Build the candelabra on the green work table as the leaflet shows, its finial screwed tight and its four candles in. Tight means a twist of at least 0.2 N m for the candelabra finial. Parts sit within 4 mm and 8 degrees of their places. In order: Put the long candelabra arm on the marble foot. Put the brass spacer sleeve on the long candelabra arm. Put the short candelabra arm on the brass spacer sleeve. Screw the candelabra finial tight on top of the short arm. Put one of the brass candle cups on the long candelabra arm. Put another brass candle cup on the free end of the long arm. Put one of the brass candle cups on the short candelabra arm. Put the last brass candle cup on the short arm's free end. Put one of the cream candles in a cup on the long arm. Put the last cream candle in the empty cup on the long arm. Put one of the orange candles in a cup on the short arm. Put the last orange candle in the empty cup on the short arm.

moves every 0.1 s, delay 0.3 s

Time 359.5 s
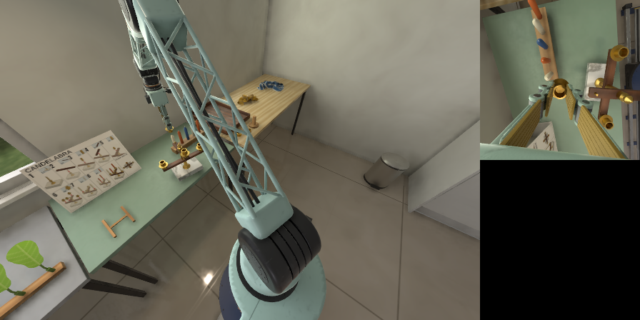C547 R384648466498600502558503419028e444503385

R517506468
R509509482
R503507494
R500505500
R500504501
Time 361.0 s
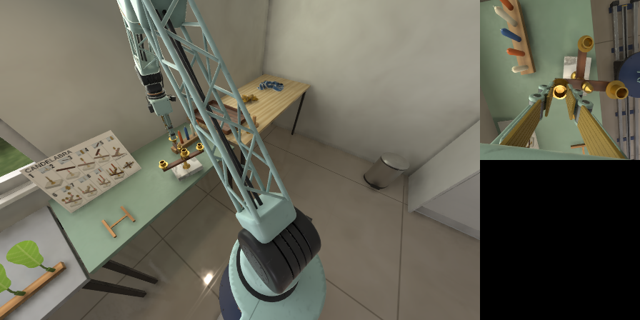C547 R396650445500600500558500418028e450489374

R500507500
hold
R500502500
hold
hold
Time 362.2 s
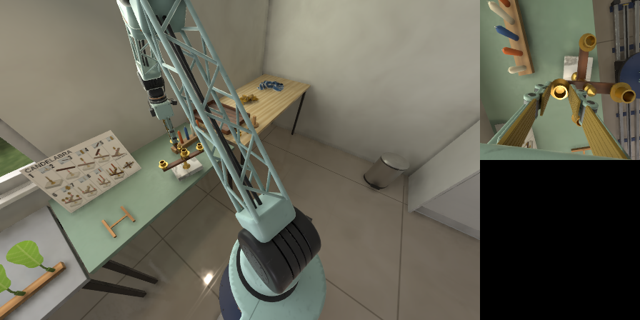C547 R396655445500600500558500418050e449491375

hold
R499484502500499500494
R496469506
R489466518500496500500
R481477534500492500500
R476494543499490499500
R475505545500490500500
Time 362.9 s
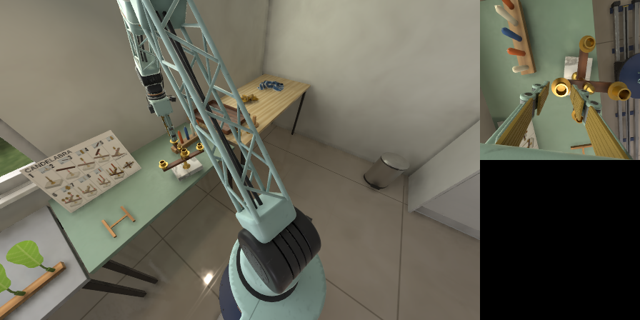C547 R394646447500600500559501419050e450488374

R475517545501491501500
R477525542501491501500
R481535534502490501500
R485543526502491501500
R492540515502494502500
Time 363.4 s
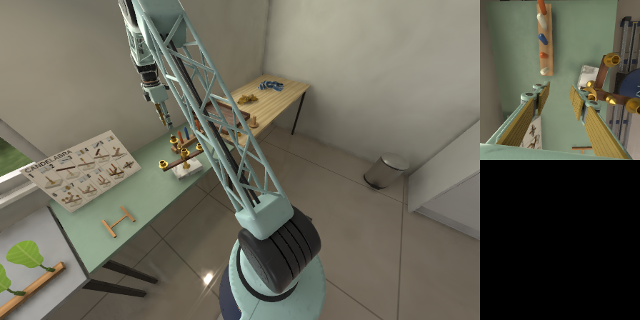C547 R382646470501600498573498431050e442509388

R496533508503497502500
R500520502
R499510501502499501500
R500504500
hold
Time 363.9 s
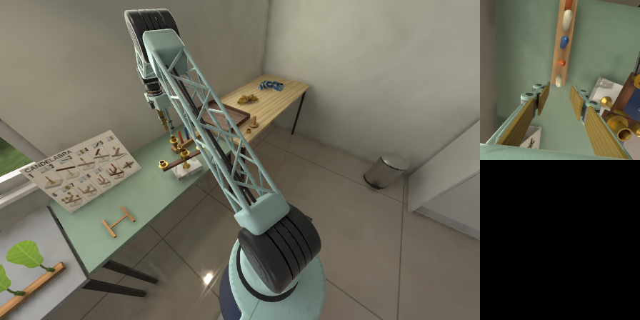C547 R376664479501600499580499440050e437524396

hold
hold
R500514500
R500527500
R500535501
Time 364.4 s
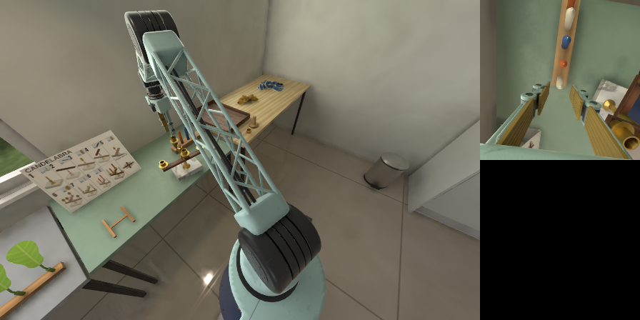C547 R376666479500600500581500441050e437524396

R500532500
R500525500
R500519500
R501508500
hold
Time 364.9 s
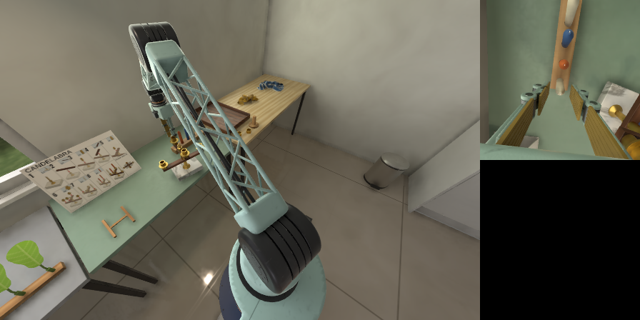C547 R376679479500600499581499441050e435532399

R500500500
hold
R500501500500500500460
R500500500500500500460
R500500500500500500460
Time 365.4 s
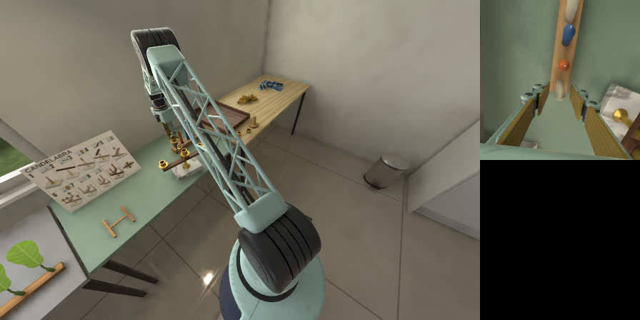C547 R377684479500600500581500441050e434534400

R500500500500500500460
hold
hold
hold
hold
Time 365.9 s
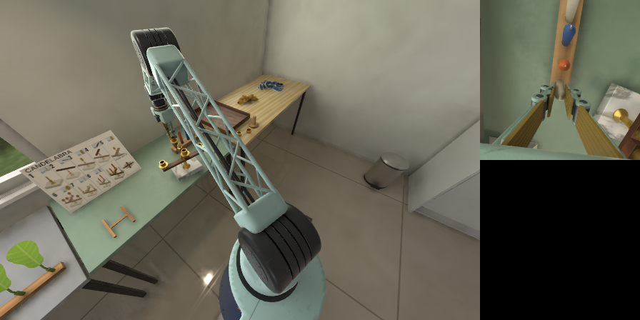C547 R377684479500600500581500441021e434534400

R500482500
R500463499
R501450493
R501452485
R503458470
R504465458
R504472451
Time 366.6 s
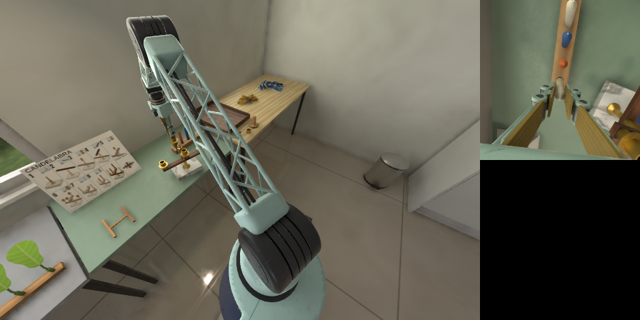C547 R377668477499600501581501441020e438520394

R505475450
R505476449
R505477448
R505479448
R505480447
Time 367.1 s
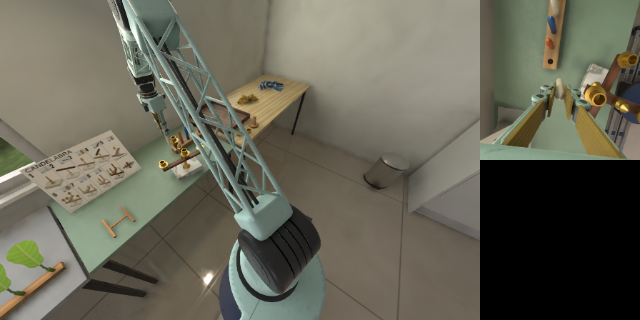C547 R379651454499600502580502441020e442496375

R506481447
R505484447
R505492452
R504501460
R502506476
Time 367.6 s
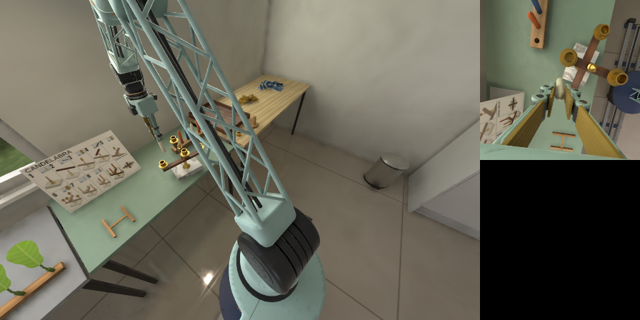C547 R382641428499600502581502441020e445481360

R501506491
R500507500
R500505501
R500502500
hold
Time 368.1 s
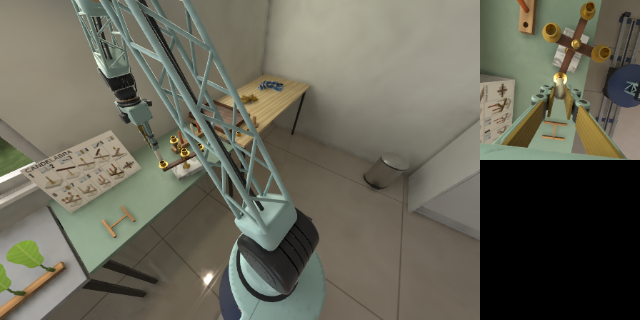C547 R384641410500600501581500441020e446475351

hold
R500505499
R500510499
R500515500
R500516500
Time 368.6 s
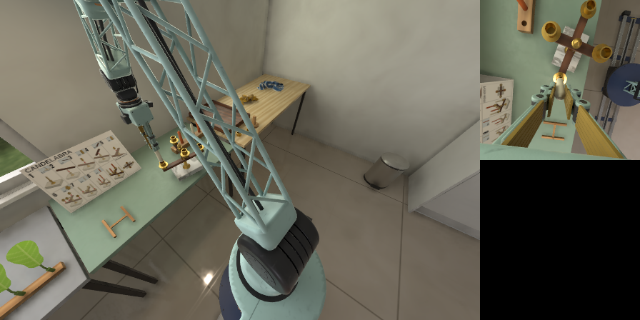C547 R384642411500600500581500441020e445476352

R500515500
R500512500
hold
R500502500
hold
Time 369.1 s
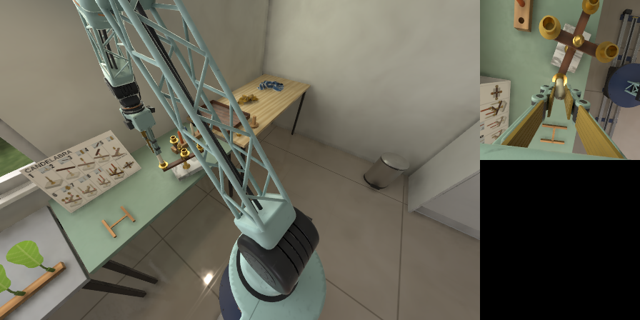C547 R384650410500600500581500441020e442480355

hold
R500502500500500500529
hold
hold
hold
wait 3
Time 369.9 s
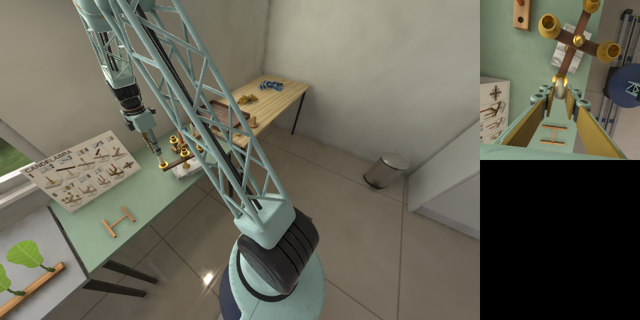C547 R384651410500600500581500441030e442480355

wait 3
R500483500
R500466501
R501453507
R502455516
R506464530
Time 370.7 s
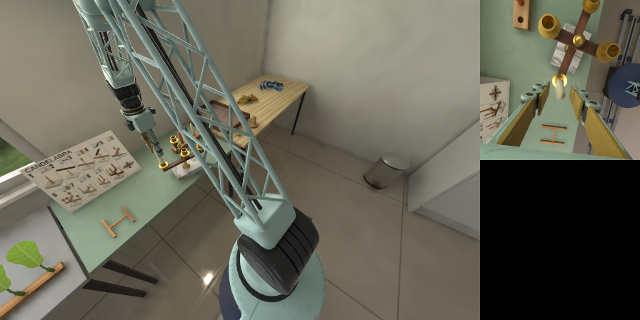C547 R384646410500600500581500441050e445476352

R508476542
R509494551
R510506552
R510514552
R510517552
